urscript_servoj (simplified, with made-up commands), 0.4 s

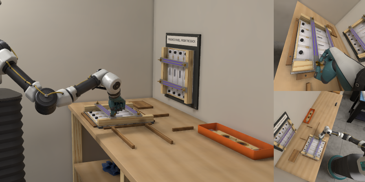R joints 25 44 88 68 -83 -39, 508 -422 53, 1 0 -100, 76 65 1, 10, tips 18 29 107, 18 63 108, 6 44 67, -10 41 60, -21 40 54. Torso joints 356. Base. Camera -532 -1853 509, 63 76 -18, 77 -64 1
servoj([0.4429, 0.7723, 1.5305, 1.1819, -1.4510, -0.6861])
rq_move(230)
set_thumb([0.018, 0.029, 0.107])
set_index([0.018, 0.063, 0.108])
set_middle([0.006, 0.044, 0.067])
set_ring([-0.010, 0.041, 0.060])
set_little([-0.021, 0.040, 0.054])
set_torso([0.356])
set_base([0.000, 0.000, 0.0000])

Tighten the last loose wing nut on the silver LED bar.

servoj([0.4527, 0.7858, 1.5374, 1.2034, -1.4598, -0.6839])
rq_move(231)
set_thumb([0.017, 0.030, 0.106])
set_index([0.017, 0.063, 0.108])
set_middle([0.006, 0.043, 0.074])
set_ring([-0.010, 0.040, 0.065])
set_little([-0.021, 0.040, 0.057])
set_base([0.000, 0.000, -0.0001])
